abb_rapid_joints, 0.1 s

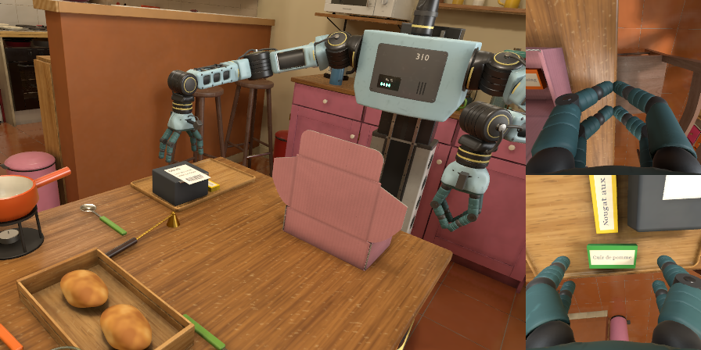R joints 46 65 -48 63 74 -83 2, 478 -542 84, 0 0 -100, 99 -17 0, 107, tips 19 -61 131, 19 62 131, -19 62 131, -19 -61 131. L joints 61 53 -64 103 73 -96 -50, 474 245 151, 0 0 -100, 9 100 0, 0, tips 19 6 131, 19 -7 130, -19 -7 130, -19 6 130. Torso joints 692. Base. Camera 1305 266 521, -79 -47 -39, -55 83 10
T_ROB_R: MoveAbsJ [46.0,64.8,-47.8,63.0,74.2,-83.1,2.3], vmax, fine, tool0;
T_ROB_R: g_MoveTo 107.2;
T_ROB_R: Set_thumb [18.7,-61.4,131.4];
T_ROB_R: Set_index [18.6,61.9,131.2];
T_ROB_R: Set_middle [-18.6,62.3,131.3];
T_ROB_R: Set_ring [-18.6,-61.3,131.3];
T_ROB_L: MoveAbsJ [60.5,53.1,-63.6,103.0,73.4,-95.7,-50.1], vmax, fine, tool0;
T_ROB_L: g_MoveTo 0.0;
T_ROB_L: Set_thumb [18.7,5.9,130.5];
T_ROB_L: Set_index [18.6,-7.3,130.3];
T_ROB_L: Set_middle [-18.6,-6.8,130.3];
T_ROB_L: Set_ring [-18.6,6.3,130.3];
Set_torso [691.8];
Set_base [0.0,0.0,0.0];

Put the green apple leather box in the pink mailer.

T_ROB_R: MoveAbsJ [44.0,61.9,-48.5,59.1,73.4,-79.1,1.0], vmax, fine, tool0;
T_ROB_R: g_MoveTo 97.5;
T_ROB_R: Set_thumb [18.7,-56.4,132.4];
T_ROB_R: Set_index [18.6,52.9,133.2];
T_ROB_R: Set_middle [-18.6,53.3,133.3];
T_ROB_R: Set_ring [-18.6,-52.3,133.3];
T_ROB_L: MoveAbsJ [60.5,53.1,-63.7,102.9,73.4,-95.7,-50.1], vmax, fine, tool0;
T_ROB_L: Set_thumb [18.7,3.0,129.5];
T_ROB_L: Set_index [18.6,-3.0,129.1];
T_ROB_L: Set_middle [-18.6,-3.6,128.9];
T_ROB_L: Set_ring [-18.6,2.6,128.9];
Set_base [0.1,0.0,0.0];
